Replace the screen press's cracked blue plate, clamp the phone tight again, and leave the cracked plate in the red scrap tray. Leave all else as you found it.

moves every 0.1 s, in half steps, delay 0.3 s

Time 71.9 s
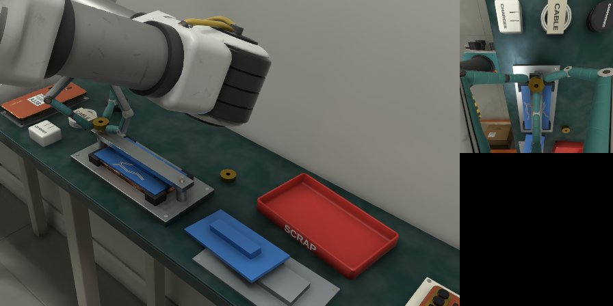C536 R447646464500600500598500521035t500476667i521512667m479512667e499571388

R497498500499496498500t500501500i499500500m501500500
R497500500499454498500t500503498i496498498m504497498
R498500501500410500500t500506495i492496495m507495495
R498498501500376500500t500507495i492495495m508495495e522456508
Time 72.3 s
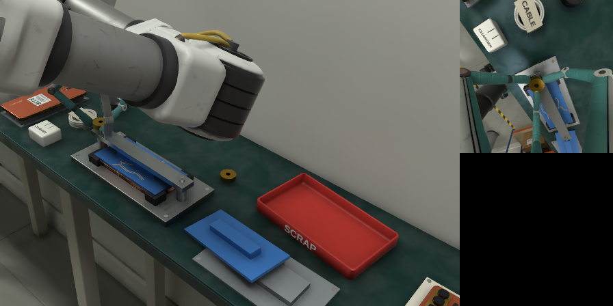C536 R447646464500600500599501488027t500481668i517510668m483510668e497575387

R499498498500360500500t500506497
R499496498500354500500i494495497
R497496500500354500500m509496496e518448514
R497496500500352500500t500507497i493494496
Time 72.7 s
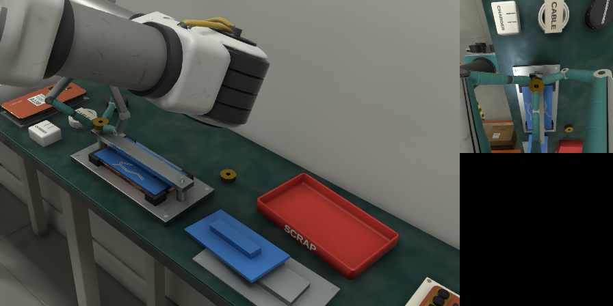C536 R447646464500600500593500536024t500482666i515510666m483509667e499572388

R498496501500352500500
R497496500500352500500m509496496
R498496501500354500500e510458510
R497496500500354500500
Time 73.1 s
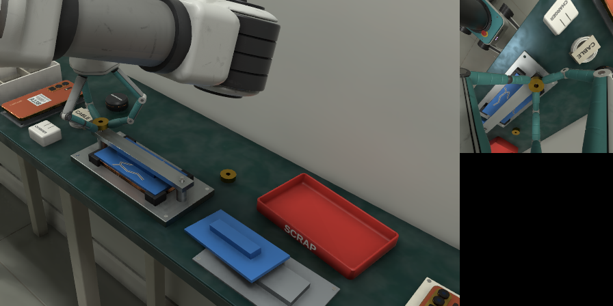C536 R447646464500600500537500593024t500482666i516510666m483509666e501563390

R497498500500354500500
R497496500500352500500t500505498i495496497m506498497e504458515
R497496500500352500500i494496497m507497497
R498496501500352500500t500506497i493495496m508497496
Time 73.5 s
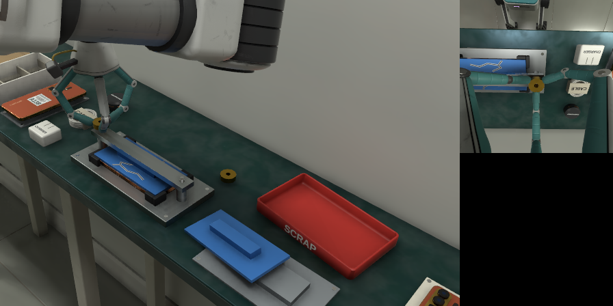C536 R447646464500600500457500590024t500482667i516509667m483509667e503557392

R497498500500354500500t500507497i492494496m509496496
R497498500499354498500e497464515
R497498500499354498500
R497498500500352500500
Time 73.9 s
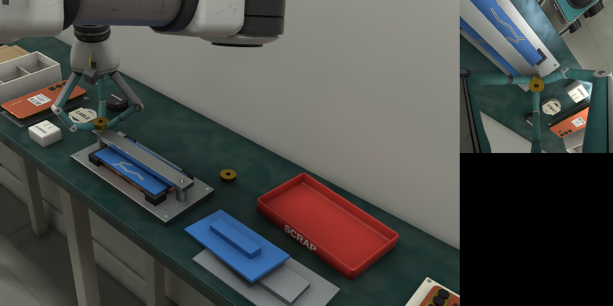C536 R447646464499600500404499529025t500482667i516510667m484509667e503550394

R497496500500352500500
R497496500500352500500e499468508
R497498500500354500500
R497498500500354500500
